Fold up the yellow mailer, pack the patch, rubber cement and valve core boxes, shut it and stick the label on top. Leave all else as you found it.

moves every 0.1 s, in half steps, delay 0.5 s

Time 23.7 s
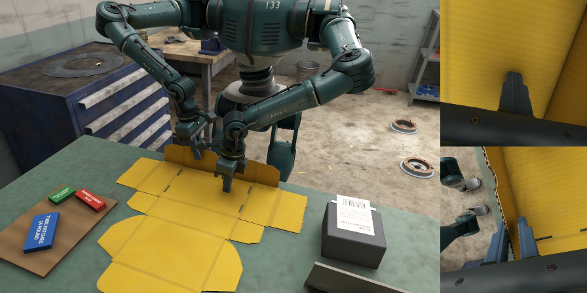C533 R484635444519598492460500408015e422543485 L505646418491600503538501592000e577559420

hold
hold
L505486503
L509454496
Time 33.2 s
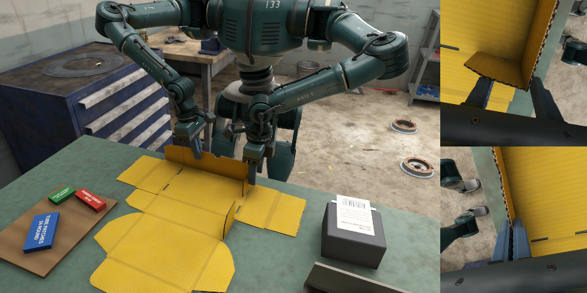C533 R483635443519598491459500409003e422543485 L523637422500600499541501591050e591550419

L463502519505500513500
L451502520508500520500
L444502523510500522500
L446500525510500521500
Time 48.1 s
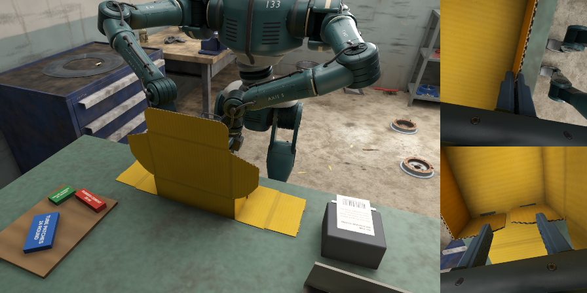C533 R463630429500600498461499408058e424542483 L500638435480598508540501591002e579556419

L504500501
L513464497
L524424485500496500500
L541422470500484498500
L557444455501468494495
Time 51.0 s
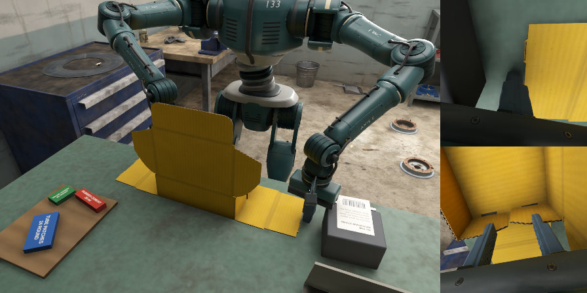C533 R463630429500600499461499408051e424543483 L556647390500600498419501558000e612555424

L484476507520496539500
L479462504527508528500
L474450505530508513500
L465438509531510498500
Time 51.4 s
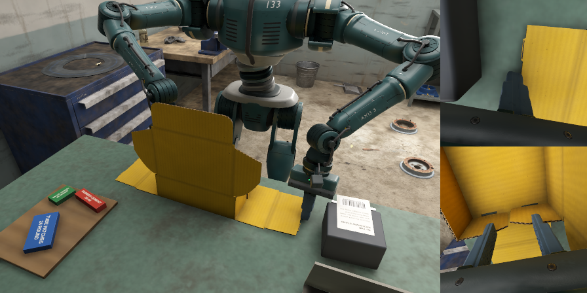C533 R463630429500600499461499408051e424543483 L555646390486596475409497541000e623555428

L460432514531510488500
L454432517520508484500
L447436519508504481500e447460470
L442442522500502482500
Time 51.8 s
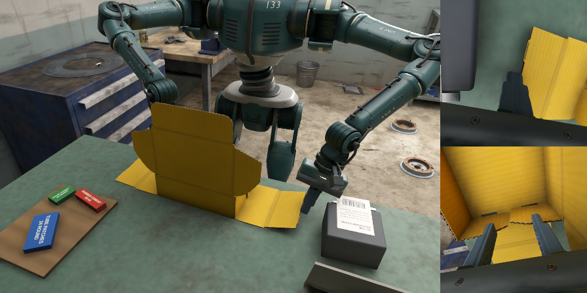C533 R463630429500600499461499408051e424543483 L553637392469595495412473538000e628553431

L438450524496500483500
L435460525495500487500
L435470525496500489514
L440482524
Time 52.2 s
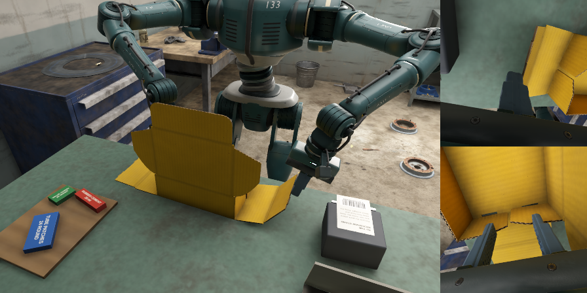C533 R463630429500600499460499408052e424543483 L545625395479598507411478539000e618547426

L444494521500500500528e455488490
L451506518501500506500e469498493
L455512517504500511526
L463518512507502514500
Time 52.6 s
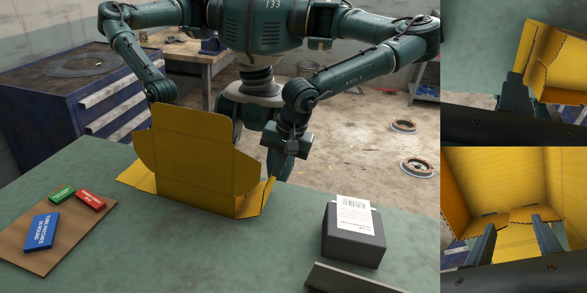C533 R463630429500600499460499408051e424543483 L532616401490599504409489540000e607541422

L474524509507500514521
L480526506506500511500
L485530505504500509519
L489534504504500509500
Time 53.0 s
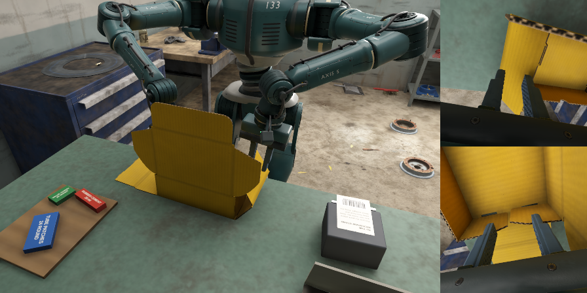C533 R463630429500600499460499408051e424543483 L522616405486599504409486540034e600541420

L494536501503500507512
L498536500501500504500
L496532499502500502490
L494526501
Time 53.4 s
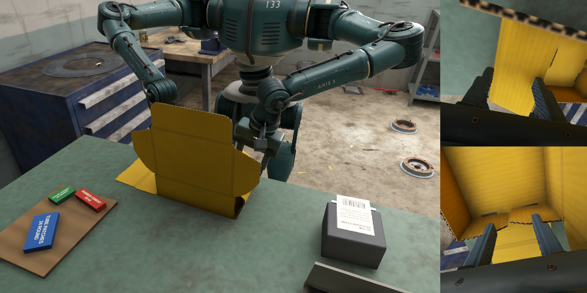C533 R463630429500600499461499408051e424543483 L517621407478597509411476539064e599546420

L487516503502500500478
L485510505
L482512506498500502500
L483520504487500495500
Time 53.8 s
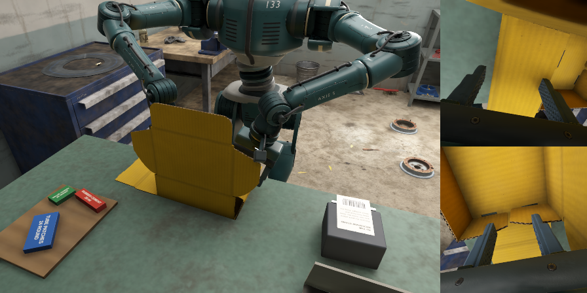C533 R463630429500600499461499408051e424543483 L516628408473596510412471538071e600551420

L485530501474498486500e460486494
L488534498466496485500e452484494
L491538494463494490491e462490496
L498540491464496494500
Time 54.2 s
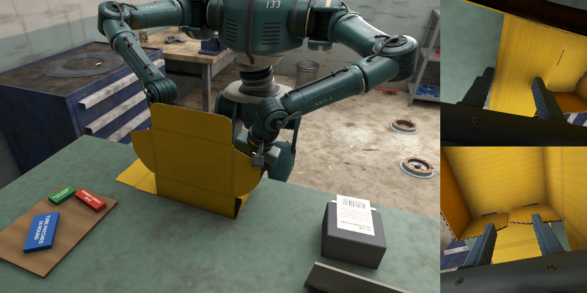C533 R463630429500600499461499408051e424543483 L515629408473596509412472538054e598552420

L502538488464498498485
L503532486465498501500
L503522486465498503490
L505512487469500504488
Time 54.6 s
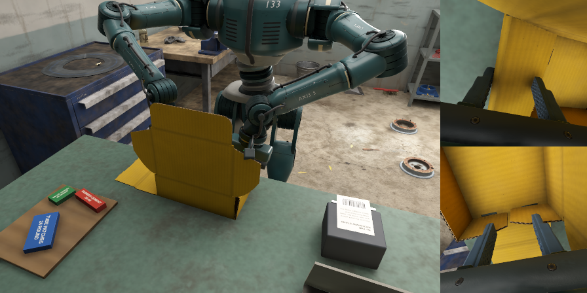C533 R463630429500600498461498408051e424543483 L513634408482597487409489540051e590548419

L504506491478500508490
L508504491487500505488
L508502493491500502490
L505502495496500501493
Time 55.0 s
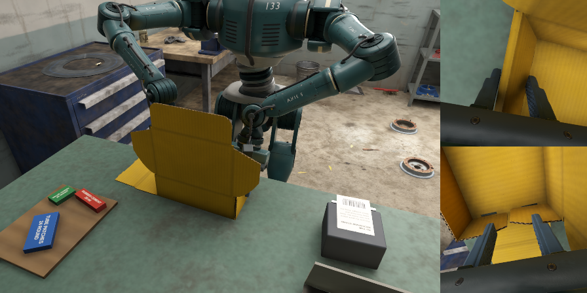C533 R462630429500600498461498408051e424543483 L514640406482591462408499540028e587552419

L503502497500500500495
L501502496500500500495
L501502496500500500495
hold
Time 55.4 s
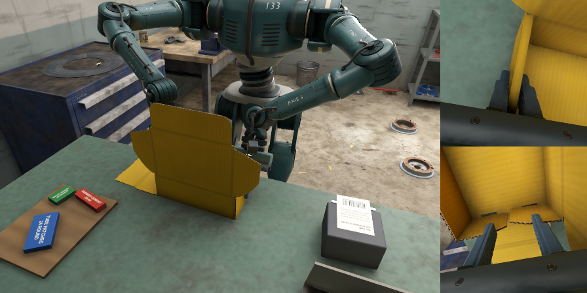C533 R462630429500600498461498408051e424543483 L515640404478584451408500540009e590554419

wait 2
L501512496500500500507
L503522497
L503532497
L502538498
L502534498
L502534498
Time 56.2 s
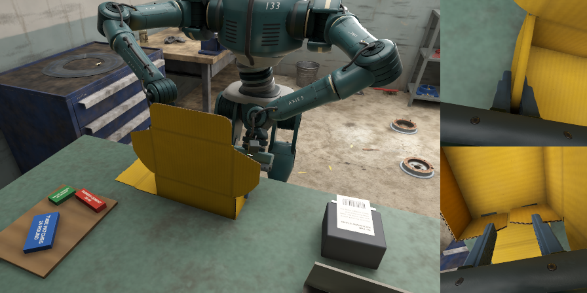C533 R462630429500600498461498408051e424543483 L515640404478584451408500540009e590554419

hold
hold
hold
R499508504 L503526497
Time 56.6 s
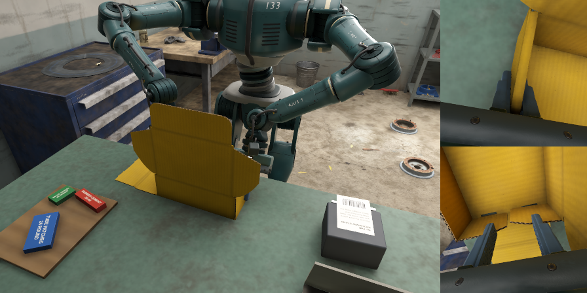C533 R463630429500600498461498408051e424543483 L515642404478584451408500540009e590556419

R495492505504502499494 L503524497
R484472509504510499500 L503522497
R466458513502524498489
R446472521500548500500
R433494529500572500488e466486544
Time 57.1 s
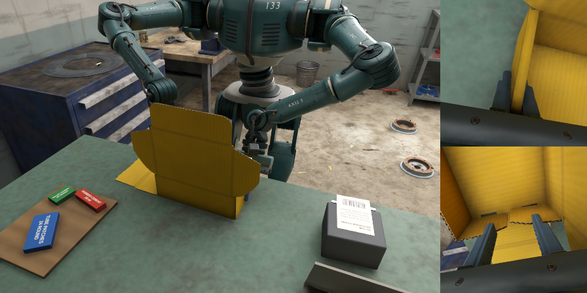C533 R462630429500600498461498408051e424543483 L515643404478585451408500540009e590556419

R426504531502582500500e465490550
R426504531502584500488e466492552
R426504531500586500500
R428506532500584500491
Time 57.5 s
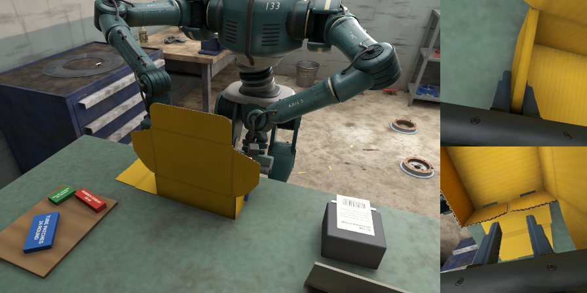C533 R456623433500600499444500417034e419540490 L515643404478585451408500540009e590556419

R425514533500584500500
R425526533500580500495e478510546
R437554526500558500500e486526530
R454580515500530500500e491550514
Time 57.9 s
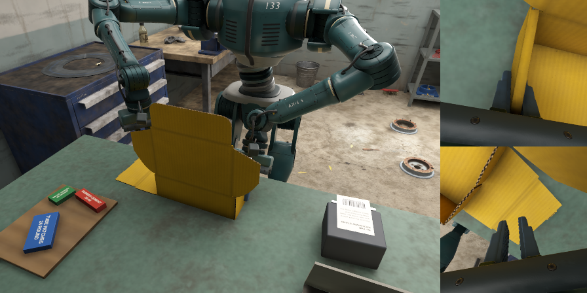C533 R441624440500600500406500465014e411538501 L515643404478585451408500540009e590556419

R474594507e501552496
R487588501500500500500
R496562499
R498534498500498500500
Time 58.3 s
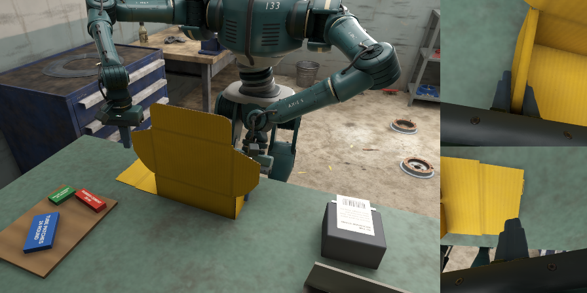C533 R426629447500600500402500519000e407541510 L515643404478585451408500540009e590556419

R500512498
hold
hold
R511504496
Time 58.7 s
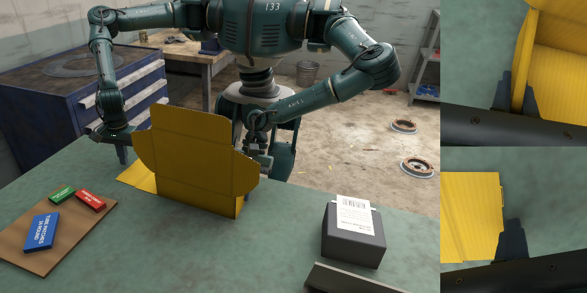C533 R422647449500600500403500523000e407551508 L515643404478585451408500540009e590556419

R520504494498500502500
R518502494478500510500e491502525
R511498496455504517500e479510559
R513496497454528505500
R517494497467548483500
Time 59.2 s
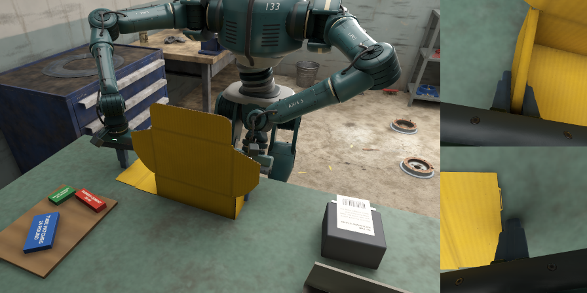C533 R422648449500600500403500522000e407551508 L515643404478585451408500540009e590556419

R517486496479532465500
R518474492485504456500
R519462490498492461500
R523450487511492470500
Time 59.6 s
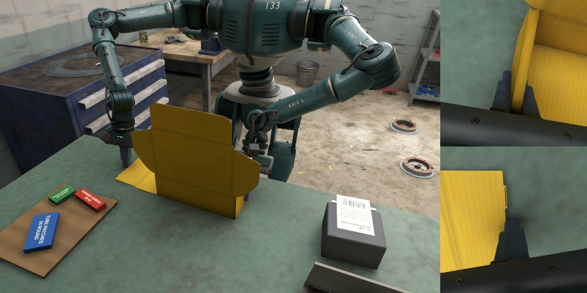C533 R423647449489597480404495527000e404553517 L516643404478585452409500540009e590556419

R530440482523490478500
R539434480530490486500e509472447
R546432477527492498500
R550436476521496507500
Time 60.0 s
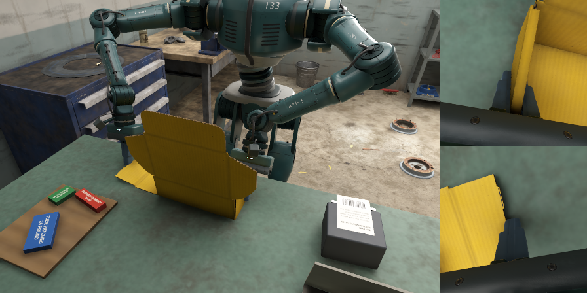C533 R425643449507594468412522543000e402552526 L516643404478585452409500541009e590556419

R555444473514498513500
R560450470509500516500
R562460468505500513500e527468440
R564470469504500509514
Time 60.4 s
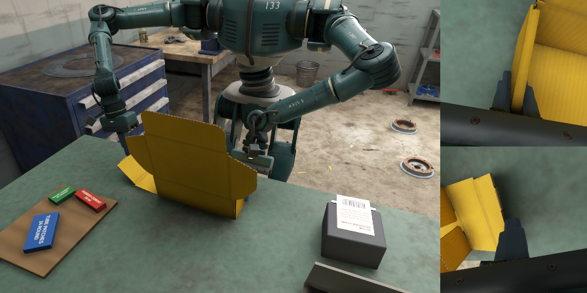C533 R431630446522596484413526541000e404547518 L516643404478585452408499540009e590556419

R557482471503500505500
R552492474502500500526
R548504475497500495500
R543514479494500489522
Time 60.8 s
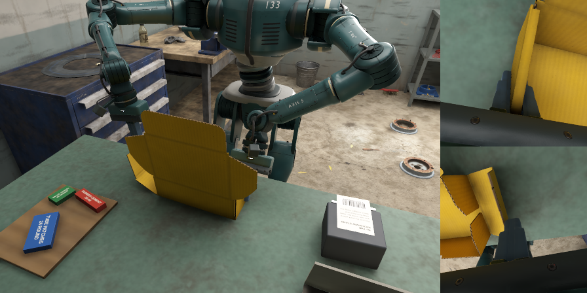C533 R443619441513599494410514542000e408541506 L516643404478585452408500540009e590556419

R534520483495500487500
R526522485495500487519
R519526490495500487500
R514532491496500489519e500518498
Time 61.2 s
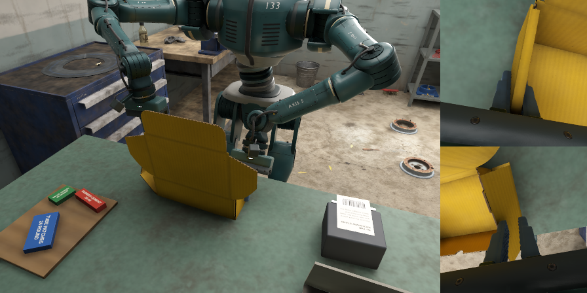C533 R455615435510599496410511542025e413539497 L516643404478585452408500540009e590556419

R508536493498500491500e500518498
R505536495497500493512e500518500
R500534498497500495500
R500532498498500498489
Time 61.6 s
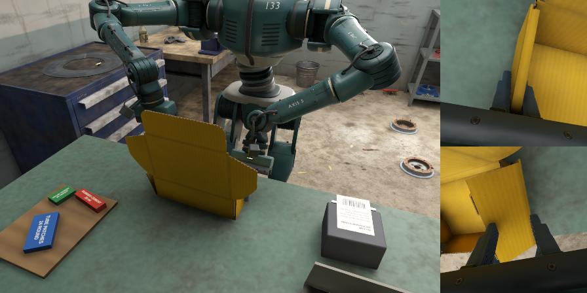C533 R462619432519598491412521542055e413544496 L516643404478585452408500540009e590556419

R505524495
R512518492500500500481
R514512493500500498500
R514512493500500500500
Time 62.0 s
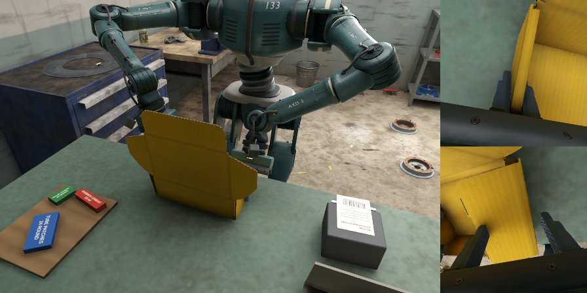C533 R463625431525596488413528541077e413547496 L516643404479585452408500540009e590556419

R508518491497502514500
R504526491493504531500
R498530491488504536500
R493532492482504535492
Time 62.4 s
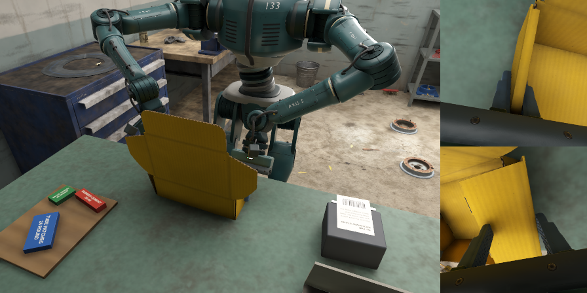C533 R465630430526596487413529541054e414550495 L516643404478585452408500540009e590556419

R489532494479504532500e521496476
R489530494478502528483e519502479 Le500516502
R487524493476502526500e513510486
R489520494475502523490e510518490
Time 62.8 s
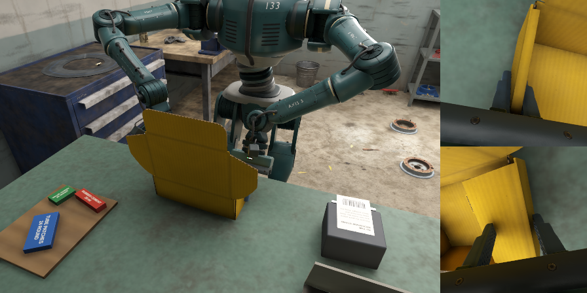C533 R466633429512598484411518542053e419548489 L516643404479585452408500540009e590556419

R489516496476500517489e502520498
R491508496479500510484
R488508498486500507500
R486508499493500505490
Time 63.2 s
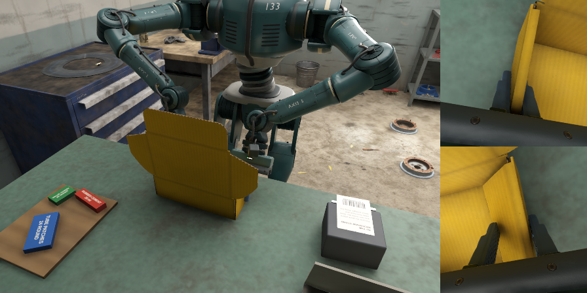C533 R464639428489594469409504542036e422548485 L516643404479585452408500540009e590556419

R486510499499502504490
R486510497501502504490
R488510498503502505490
R488510498503502505490
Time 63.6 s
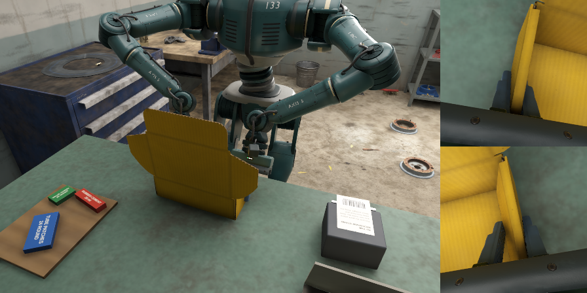C533 R462640428479585452409501542023e422551486 L516643404479585452408500540009e590556419

hold
hold
hold
R488510498503502505509
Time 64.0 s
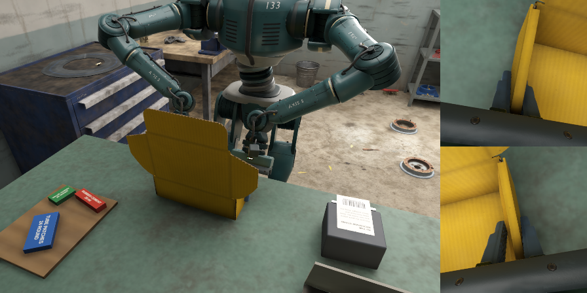C533 R462640428480585451409503542020e421552487 L516643404479585452408500540009e590556419

hold
hold
hold
R490502498
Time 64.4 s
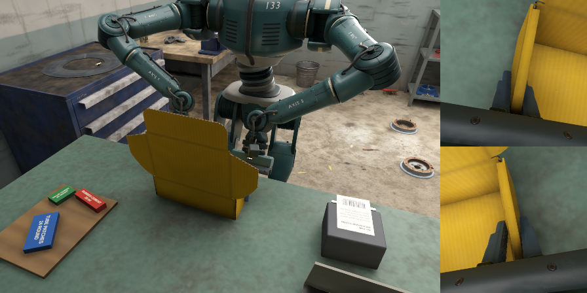C533 R462640428480585451409503542019e421552487 L516643404479585452408500540009e590556419

R488468498
R488422498e489444512 Le500516502
R493384496e486420517 Le490508500
R496372499e486418526 L509520496495496493507
